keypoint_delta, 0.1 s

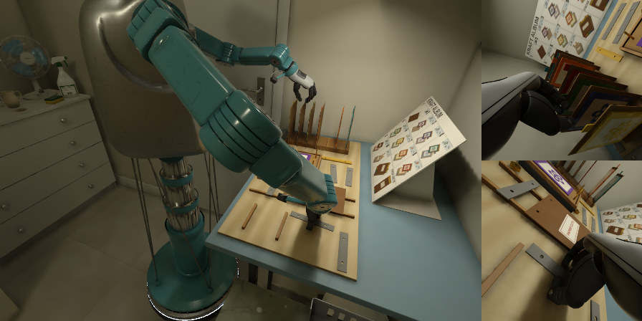R 213 535 519, 0 100 0, 50 0 87, 12, tips 17 28 106, 17 66 108, 6 43 74. L 277 324 1048, 19 91 38, -91 2 40, 15, tips 16 -32 124, 21 -62 125, 4 -62 125. Base. Camera 540, 0 52 85, 100 1 0

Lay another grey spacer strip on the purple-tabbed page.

R500500500501500503497500496t500502500i500498500m500500500 L500503500496499502504499498t500500500i500500500m500500500
